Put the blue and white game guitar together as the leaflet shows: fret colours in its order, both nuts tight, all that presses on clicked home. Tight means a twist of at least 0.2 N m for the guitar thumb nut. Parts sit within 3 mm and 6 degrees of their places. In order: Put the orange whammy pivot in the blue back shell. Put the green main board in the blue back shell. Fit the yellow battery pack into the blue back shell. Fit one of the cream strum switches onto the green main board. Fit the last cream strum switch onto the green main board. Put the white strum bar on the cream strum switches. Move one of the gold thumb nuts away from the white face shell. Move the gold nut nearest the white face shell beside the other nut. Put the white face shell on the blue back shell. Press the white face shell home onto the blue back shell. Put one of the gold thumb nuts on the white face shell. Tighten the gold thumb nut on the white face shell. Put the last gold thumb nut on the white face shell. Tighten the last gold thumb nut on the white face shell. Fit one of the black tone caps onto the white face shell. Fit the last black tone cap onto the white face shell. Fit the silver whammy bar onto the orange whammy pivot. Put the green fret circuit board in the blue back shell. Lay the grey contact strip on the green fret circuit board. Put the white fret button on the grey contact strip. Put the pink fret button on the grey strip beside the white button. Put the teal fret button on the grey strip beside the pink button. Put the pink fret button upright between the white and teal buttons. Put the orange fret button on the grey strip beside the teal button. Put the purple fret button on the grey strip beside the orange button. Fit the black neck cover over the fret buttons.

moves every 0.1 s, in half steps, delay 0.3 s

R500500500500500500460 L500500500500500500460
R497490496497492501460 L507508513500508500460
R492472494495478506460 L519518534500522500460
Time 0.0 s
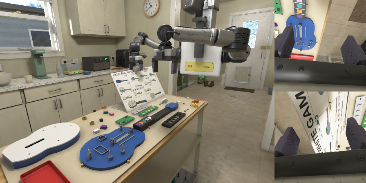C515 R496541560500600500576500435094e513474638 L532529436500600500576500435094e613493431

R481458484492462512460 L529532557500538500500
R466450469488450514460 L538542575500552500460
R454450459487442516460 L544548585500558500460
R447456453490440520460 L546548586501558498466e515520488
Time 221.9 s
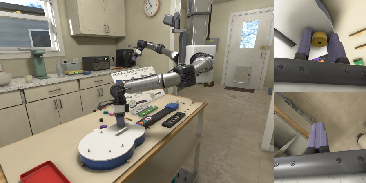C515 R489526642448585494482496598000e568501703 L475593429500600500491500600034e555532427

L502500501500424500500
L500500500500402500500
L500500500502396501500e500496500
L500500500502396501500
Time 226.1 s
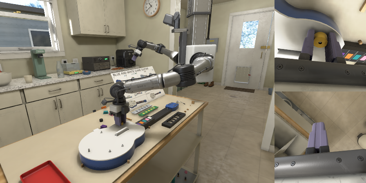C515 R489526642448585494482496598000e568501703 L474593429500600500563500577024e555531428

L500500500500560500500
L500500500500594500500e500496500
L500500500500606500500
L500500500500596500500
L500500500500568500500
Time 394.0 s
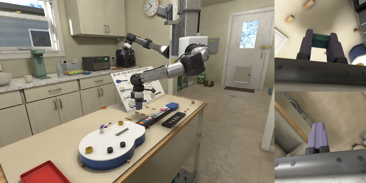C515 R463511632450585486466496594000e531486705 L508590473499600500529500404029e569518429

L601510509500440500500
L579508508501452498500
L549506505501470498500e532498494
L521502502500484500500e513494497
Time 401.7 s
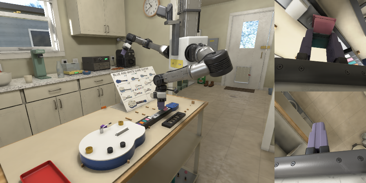C515 R463511632450585486466496594000e531486705 L534591475500600500484500401029e590517422

L498500499500574500500
L498500499500574500500
L501500498499574502500
L501500498499574502500e495490502
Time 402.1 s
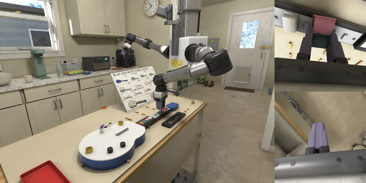C515 R463511632450585486466496594000e531486705 L534591474500600500434501425029e590516422

L500500500500574500500
L498500499500576500500
L498500499500576500500
L498500499500574500500
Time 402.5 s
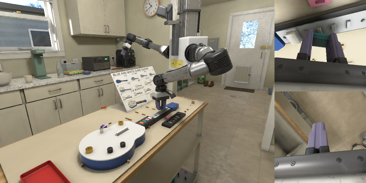C515 R463511632450585486466496594000e531486705 L534591474500600500402500479029e589515422

L498500499500574500500
L498500499500570500500
L501500498500560500500e495492502
L501502498500546500500
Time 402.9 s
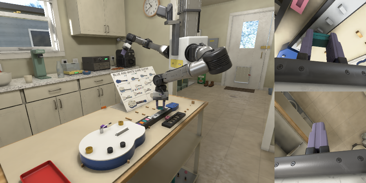C515 R463511632450585486466496594000e531486705 L534591474500600500406500535029e589514422

L500506500500524500500
L499510502
L500508500
L500504500500500500500
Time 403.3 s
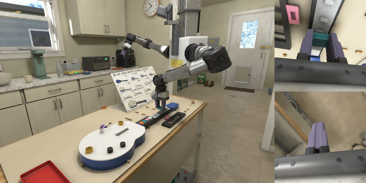C515 R463511632450585486466496594000e531486705 L534592474500600500424500565029e588513422

hold
hold
L500506500504500497500
L502514501507500495500
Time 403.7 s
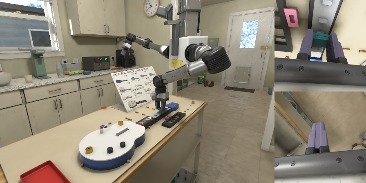C515 R463511632450585486466496594000e531486705 L534593474500600500424500565029e588514422

L502516501507500495500
L502516501
L500514500
L500516500
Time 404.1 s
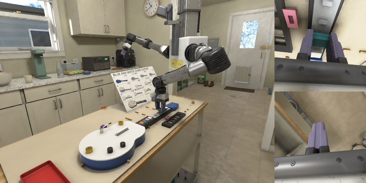C515 R463511632450585486466496594000e531486705 L534595474503600503424500565029e587515423

hold
hold
L500512500
L500506500
L502494501
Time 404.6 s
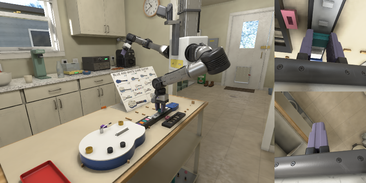C515 R463511631450585486466496594000e531486705 L534596474504600504424500565029e587515423

L504480502
L502480501
L501486503
hold
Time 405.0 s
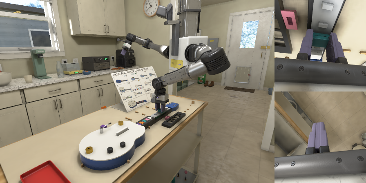C515 R463511631450585486466496594000e531486705 L534594474503600504424500565029e588515422

hold
hold
L499508497501500498500
L499516497504500497500
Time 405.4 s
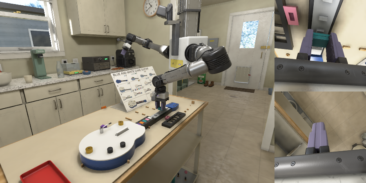C515 R463511632450585486466496594000e531486705 L534593474504600504424500565029e588514422

L499518497504500497500
L500518500
L500514500
L502512501
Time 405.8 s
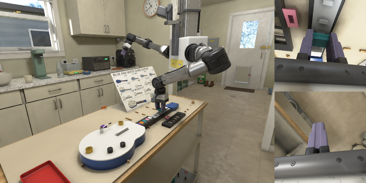C515 R463511632450585486466496594000e531486705 L534596474505600506424500565029e588515422

hold
hold
L500500500
hold
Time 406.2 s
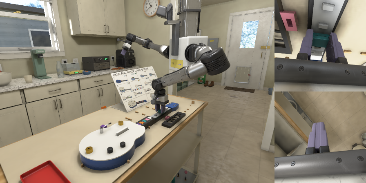C515 R463511631450585486466496594000e531486705 L534597474505600506424500565029e587516423

hold
hold
L500500500500500500520
hold
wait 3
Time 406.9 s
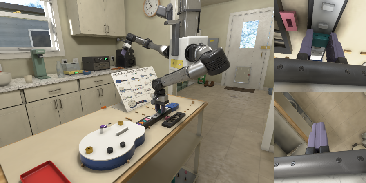C515 R463511632450585486466496594000e531486705 L534597474505600506424500565029e587516423

hold
L500498500
L500490500
L500482500500490500500
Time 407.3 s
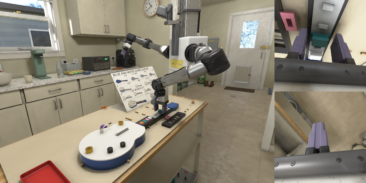C515 R463511632450585486466496594000e531486705 L534597474505600506424500565049e587516423

L499476502497466496500
L496474504496444496500
L490478506495434497500
L487482509495432497500
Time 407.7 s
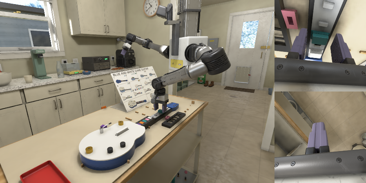C515 R463511632450585486466496594000e531486705 L534594474505600506420500560049e588515422

L483486512495432497500e478492504
L480488512495430497500
L478490512495430497500
L478494512495432497500
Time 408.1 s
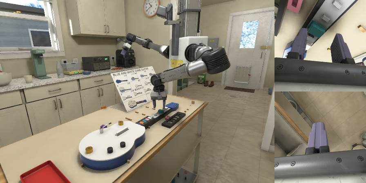C515 R463511632450585486466496594000e531486705 L531589476505600504400505508049e586514423

L479496514495432497500
L479496514496432500500
L478498513496432500500
L478498513494432499500e470500510
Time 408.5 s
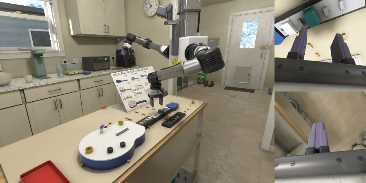C515 R463511632450585486466496594000e531486705 L527588478505600503408506462049e580514424

L478500513494430499500e470498510
L478500513496430500500
L479500514496432500500
L479500514496432500500
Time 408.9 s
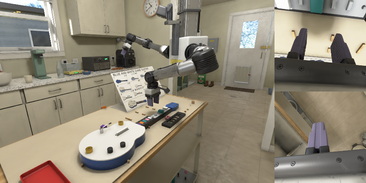C515 R463511632450585486466496594000e531486705 L522587481504600501439504421049e574515426

L478500513495430502500
L478502513495432502500e474502511
L478500513496432503500
L478500513496432503500
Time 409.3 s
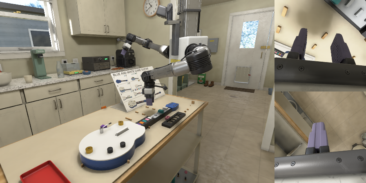C515 R463511632450585486466496594000e531486705 L517587484504600499494499400049e569517429

L479502514497430501500
L479502514497430501500
L478500513495430502500e475506514
L478500513494432504500e475502514
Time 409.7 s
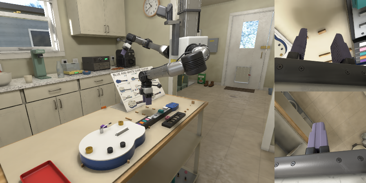C515 R463511632450585486466496594000e531486705 L512587487503600498538497408049e564518431

L478500513496432504500e478502513
L480502512496436503500
L484500510496448503500
L489500508499464502500
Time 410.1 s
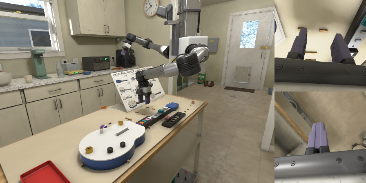C515 R463511632450585486466496594000e531486705 L507588490503600496583496445049e559519434

L496500504499482502500
hold
L500500500500500500500
hold
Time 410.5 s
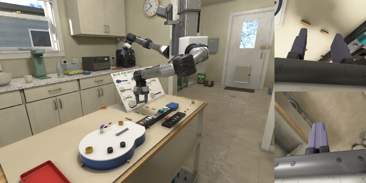C515 R463511632450585486466496594000e531486705 L504588492503600495595496470049e557521436

B500500502
B501498511
B504495525
B506492539
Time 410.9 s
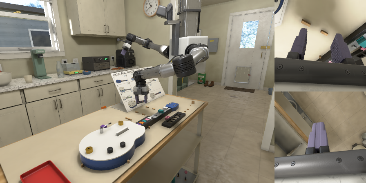C515 R463511631450585486466496594000e530486705 L504588492503600495596496471049e557521436

B507489551
B508487561
B508485568
B508484571
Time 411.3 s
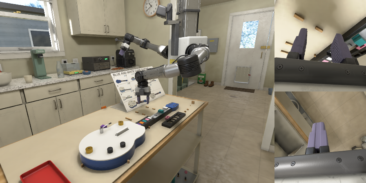C515 R456511621451585481458496591000e514486699 L510588486503600495598496480049e569521434

B507483572
B506483570
B505485565
B503487557
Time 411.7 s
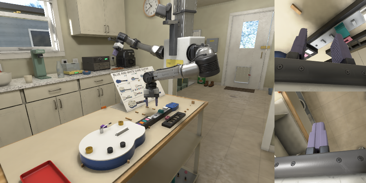C515 R444511595456585472440496580000e484486683 L525588474504600496600496500049e594521436

B502489546
B501492533
B500496519
hold
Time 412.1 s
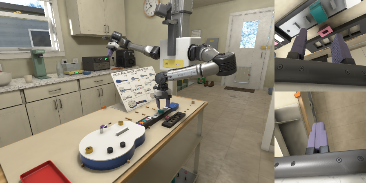C515 R439511569463585464425496566000e462486666 L542588466505600497598496521049e615521442

hold
hold
hold
hold
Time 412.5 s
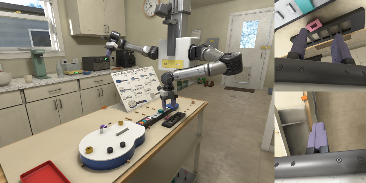C515 R439511564464585462423496564000e459486662 L546588466505600497597496524049e619521444

hold
L496502500500488500500
L490504502497476501500
L484508501497462501500
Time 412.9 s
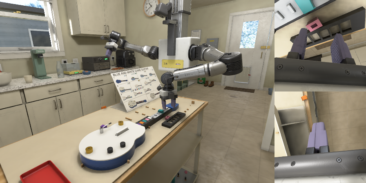C515 R439511564464585462423496564000e459486662 L546588466505600497597496524049e619521444

L479508501496450503500
L479508501495446502500
L481510502496448500500
L483508503497458501500e481502502
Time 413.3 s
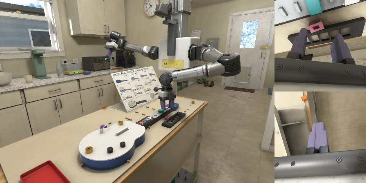C515 R439511564464585462423496564000e459486662 L542589466505600496584498554049e616523445

L488504501496470503500e488498501
L494502499499484502500
hold
L500500500500500500500
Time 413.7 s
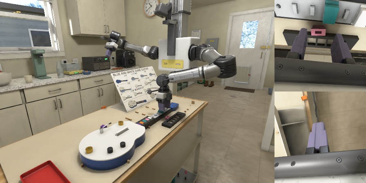C515 R439511564464585462423496564000e459486662 L539591466505600495566500575049e612524445

hold
L500502500
L504510497497500496500
L508522493494500495500
L512538490493500492500
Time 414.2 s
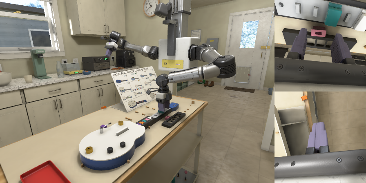C515 R439511564464585462423496564000e459486662 L539591466505600495565500576049e612525445

L514548489492500489500
L511544492493500492500
L505534494496500496500
L504522497
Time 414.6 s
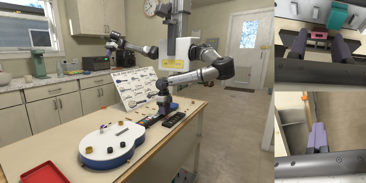C515 R439511564464585462423496564000e459486662 L541600464512599490565500576049e610528446

L503512499
hold
hold
hold
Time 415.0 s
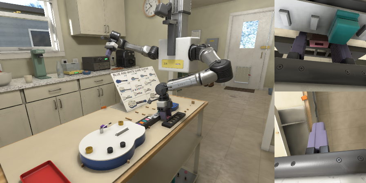C515 R439511564464585462423496564000e459486662 L542604463513598489565500576049e609530447

L500500500500500500460
L500500500500500500460
L500500500500500500460
hold
L500500500500500500460
L500500500500500500490
L500494500500500500490
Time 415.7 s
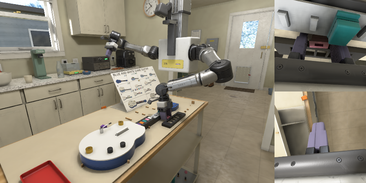C515 R439511564464585462423496564000e459486662 L542604463513598489565500576038e609531447

L500484500501500503490
L493470492511500514500
L486456479528500532500
L481454463542500546500e578484492
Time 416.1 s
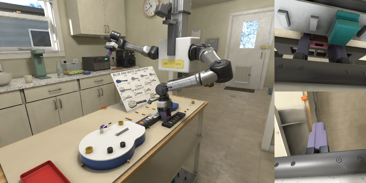C515 R439511565464585462423496564000e459486662 L542602464513599489565500576036e610530446

L475464447545500552500e577498499
L467474436546500555500
L466484434546498555500
L467490432544498554500
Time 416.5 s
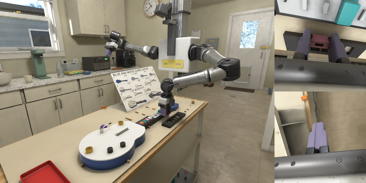C515 R439511564464585462423496564000e459486662 L539594458488599511565499576036e624528445

L467496427544498554500
L468502430544498554500
L472512436543498553500
L479520449539500547500
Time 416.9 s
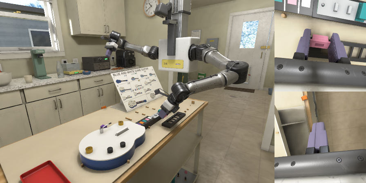C515 R439511564464585462423496564000e459486662 L531591443452577542565499576036e629538448

L485522468529500535500
L490520484518498522500
L496512494508500511500
L500504500504500502500
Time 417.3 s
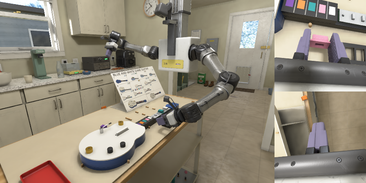C515 R439511564464585462423496564000e459486662 L526594430429536561565499576036e616552454

hold
hold
hold
hold
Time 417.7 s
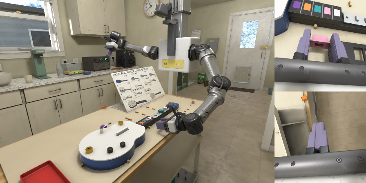C515 R439511564464585462423496564000e459486662 L525595429427530562565499576036e613554455

L500502500
hold
hold
hold
L500510500497500496500
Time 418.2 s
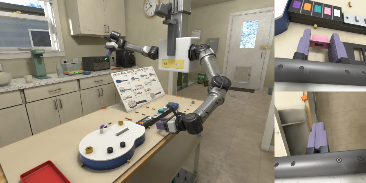C515 R439511564464585462423496564000e459486662 L525595429427530562565499576036e613554455

L502522501494498495500
L502522501496498496500
L502518501
L500514500
L500510500
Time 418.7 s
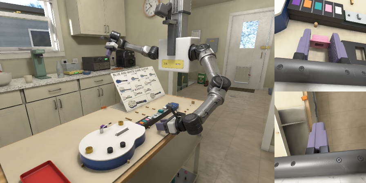C515 R439511565464585462423496564000e459486662 L526599429428534560564499577036e613554456

L500504500
hold
hold
L500500500498500499519
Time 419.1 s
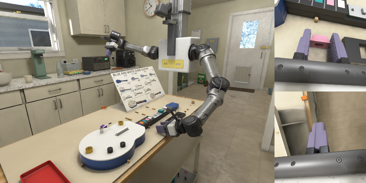C515 R439511564464585462423496564000e459486662 L526601429428534560564499577036e612555456

hold
hold
hold
hold
hold
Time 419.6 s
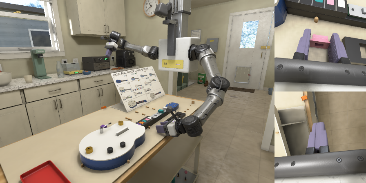C515 R439511564464585462423496564000e459486662 L526601429428535560564500577041e612555456

L500496500
L500486500
L500470500497500496500
L500452500493500492500
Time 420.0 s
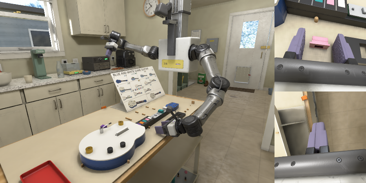C515 R439511564464585462423496564000e459486662 L526601429428535560564500577055e612555456

L497454501482500478500
L496474503468500461500
L492488507459502452500
L488496510456502449500
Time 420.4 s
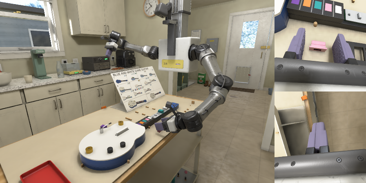C515 R439511564464585462423496564000e459486662 L525592430431545557564499577055e618549452

L488500510456500446500e468430479
L488500510456500446500
L489500508455500448500
L488500510456500446500
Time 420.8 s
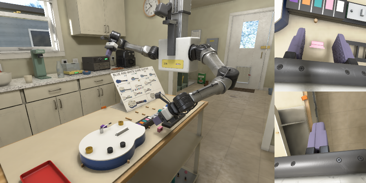C515 R439511564464585462423496564000e459486662 L524591431452578540564500577055e616535447

L490498511456502446500
L489498508456502446500e411462516
L490498506459500452500e413470521
L492496507466500460500e426480523
